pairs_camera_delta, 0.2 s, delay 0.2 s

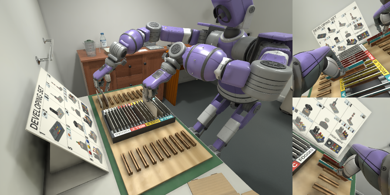R -226 -37 822, 0 85 52, -90 23 -38, 2, tips 15 34 124, 16 59 125, 7 43 74, -10 40 66. L 13 7 664, -11 84 54, 84 -21 50, 0, tips 15 -40 124, 17 -52 126, 7 -45 63, -10 -42 56. Base. Camera 1348, 0 -85 -52

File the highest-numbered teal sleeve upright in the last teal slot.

R: position x=+0 y=+0 z=+0 rotation rx=+0.0 ry=+0.0 rz=+0.1 grip=-1 thumb thumb_x=+0 thumb_y=+0 thumb_z=+0 index index_x=+0 index_y=+0 index_z=+0 middle middle_x=+0 middle_y=+0 middle_z=+0 ring ring_x=+0 ring_y=+0 ring_z=-1 | L: position x=+17 y=-25 z=+41 rotation rx=+0.5 ry=-1.3 rz=-0.2 thumb thumb_x=+2 thumb_y=-10 thumb_z=-3 index index_x=+1 index_y=+11 index_z=-4 middle middle_x=+0 middle_y=+0 middle_z=+0 ring ring_x=+0 ring_y=+0 ring_z=+0
